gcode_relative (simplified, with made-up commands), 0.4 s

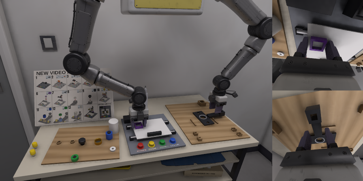R 17 -408 72, 0 -1 -100, -100 4 0, 42. L 6 82 52, 1 0 -100, -3 -100 0, 54. Base. Camera -713 288 584, 88 -24 -41, -25 -97 1

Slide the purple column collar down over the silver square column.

T2 G91 G1 X-1.7 Y0.3 Z3.8 A-0.4 B-10.0 C0.0 S54.2
